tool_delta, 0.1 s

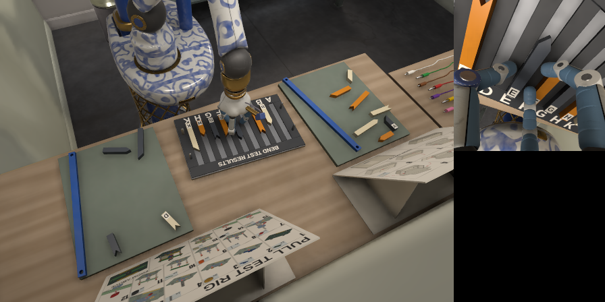R 43 716 516, 4 100 3, -94 4 -34, 35, tips 0 -27 146, 21 13 146, -21 13 146. Base. Camera 751, 2 87 50, 100 -3 0

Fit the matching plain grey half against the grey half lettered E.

R501500481500500500502t500500500i501500501m499500500 B500500500
